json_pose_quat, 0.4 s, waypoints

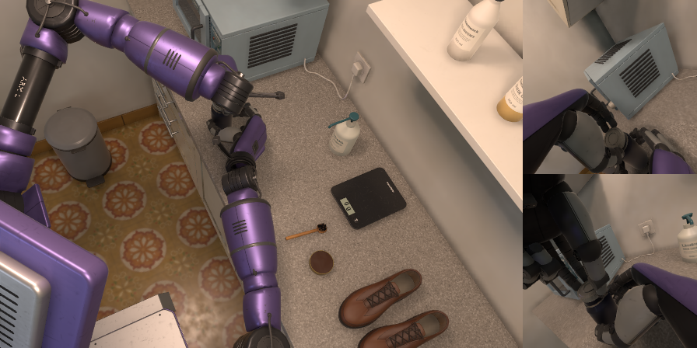R 740 543 87, -20 86 -47, 97 23 0, 65, tips 26 33 218, 42 125 219, 11 124 219, -17 73 99, -38 73 89. L 736 544 195, 2 13 -99, -17 -98 -14, 54, tips 27 -39 217, 42 -119 219, 11 -121 219, -18 -75 98, -39 -74 89. Camera 380 -246 1344, 27 38 -88, 90 -43 8
{"right": {"position": [0.740, 0.543, 0.087], "rotation": [0.402, -0.534, -0.672, -0.319], "gripper": 0.065, "thumb": [0.026, 0.033, 0.218], "index": [0.042, 0.125, 0.219], "middle": [0.011, 0.124, 0.219], "ring": [-0.017, 0.073, 0.099], "little": [-0.038, 0.073, 0.089]}, "left": {"position": [0.736, 0.544, 0.195], "rotation": [0.068, -0.994, 0.085, -0.007], "gripper": 0.054, "thumb": [0.027, -0.039, 0.217], "index": [0.042, -0.119, 0.219], "middle": [0.011, -0.121, 0.219], "ring": [-0.018, -0.075, 0.098], "little": [-0.039, -0.074, 0.089]}}

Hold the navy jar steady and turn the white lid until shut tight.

{"right": {"position": [0.740, 0.543, 0.086], "rotation": [0.403, -0.535, -0.671, -0.318], "gripper": 0.050, "thumb": [0.029, 0.072, 0.209], "index": [0.039, 0.104, 0.215], "middle": [0.010, 0.106, 0.213], "ring": [-0.018, 0.075, 0.098]}, "left": {"position": [0.737, 0.549, 0.191], "rotation": [0.067, -0.994, 0.086, -0.007], "gripper": 0.039, "thumb": [0.031, -0.076, 0.208], "index": [0.040, -0.100, 0.214], "middle": [0.010, -0.104, 0.214], "ring": [-0.018, -0.076, 0.097], "little": [-0.038, -0.074, 0.089]}}
